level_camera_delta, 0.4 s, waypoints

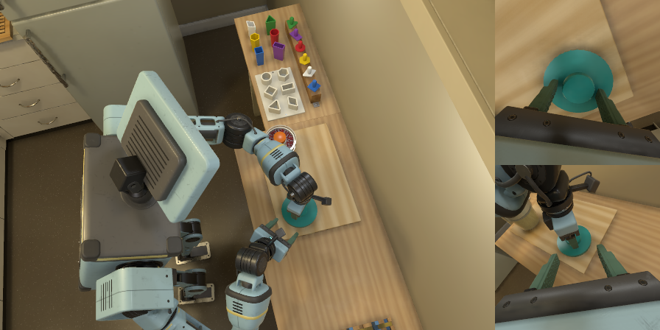R 14 1292 341, 47 65 60, 79 0 -61, 68. L 71 1408 449, -1 100 0, -50 0 -87, 68. Base. Camera 1456, -7 91 40, 100 8 0

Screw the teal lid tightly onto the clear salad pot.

R500500500 L500507500500500500500 B500500500
